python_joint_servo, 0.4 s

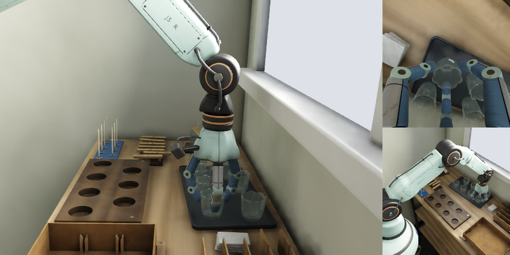R joints 10 51 77 2 45 -102, 574 -110 44, 0 0 -100, 0 100 0, 45, tips 0 -29 147, 27 16 146, -26 15 147. Torso joints 282. Base. Camera 475 -847 390, 6 96 -26, 100 -5 4
arm.servo_j([0.182, 0.884, 1.351, 0.033, 0.778, -1.775])
arm.gripper.move(0.045)
arm.move_thumb(0.000, -0.029, 0.147)
arm.move_index(0.027, 0.016, 0.146)
arm.move_middle(-0.026, 0.015, 0.147)
torso.move(0.282)
base.move(0.000, 0.000, 0.000)

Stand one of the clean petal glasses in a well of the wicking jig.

arm.servo_j([0.182, 0.880, 1.353, 0.033, 0.781, -1.775])
arm.gripper.move(0.027)
arm.move_thumb(0.000, -0.018, 0.143)
arm.move_index(0.013, 0.008, 0.141)
arm.move_middle(-0.012, 0.007, 0.142)
